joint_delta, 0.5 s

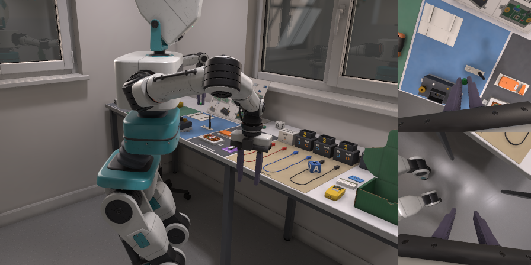R joints 112 39 -126 117 -84 64 5, 395 -178 97, 0 0 -100, 91 -41 0, 48. L joints 107 115 -97 87 82 -98 45, 200 687 150, 0 0 -100, 95 -30 0, 15. Torso joints 331. Base. Camera 260 -1203 614, -3 95 -32, 100 4 2

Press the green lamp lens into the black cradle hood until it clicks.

R499503499500499499498500 L499494497498500501504492 B448497565
